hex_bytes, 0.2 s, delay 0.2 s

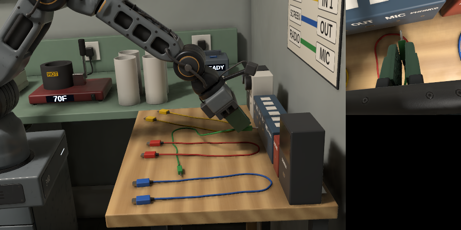R 136 359 942, 59 80 -2, -4 0 -100, 10. Camera 442, -2 33 94, 100 7 0

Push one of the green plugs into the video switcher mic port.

8027F587C7FE808800FFF
